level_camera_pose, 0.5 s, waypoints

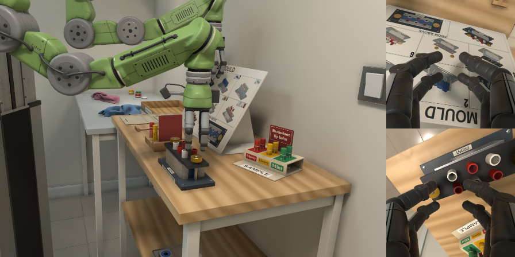R 15 244 766, 0 100 1, -4 -1 100, 37, tips 19 -27 147, 18 26 147, -18 26 147, -18 -26 146. L 70 112 1182, 0 100 0, -55 0 84, 23, tips 18 19 147, 18 -20 146, -18 -19 146, -18 19 146. Base. Camera 346, 1 26 96, 100 -4 0
R504561442500600501496499600037t500500500i500500500m500500500r500500500 L518528546500600500445500584023t500500500i500500500m500500500r500500500 B500500500

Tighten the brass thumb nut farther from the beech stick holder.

R509566430500600500548500588037 Lt500499500
